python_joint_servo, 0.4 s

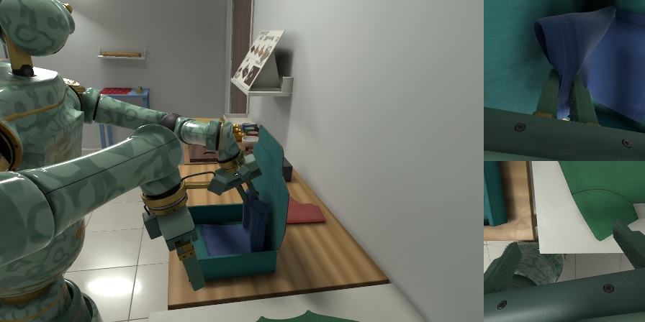R joints 125 71 -111 133 -122 92 -157, 427 -282 200, 25 5 -97, 21 -98 0, 110. L joints 83 7 -72 83 82 -115 13, 601 -2 152, 45 2 -89, -89 5 -44, 13. Torso joints 258. Base. Camera 424 -746 572, 18 91 -37, 98 -17 4
right.servo_j([2.176, 1.248, -1.931, 2.330, -2.128, 1.599, -2.741])
right.gripper.move(0.110)
left.servo_j([1.444, 0.120, -1.257, 1.447, 1.439, -2.015, 0.228])
left.gripper.move(0.013)
torso.move(0.258)
base.move(0.000, 0.000, 0.000)

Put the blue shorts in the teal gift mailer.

left.servo_j([1.427, 0.128, -1.268, 1.463, 1.411, -1.997, 0.221])
left.gripper.move(0.007)
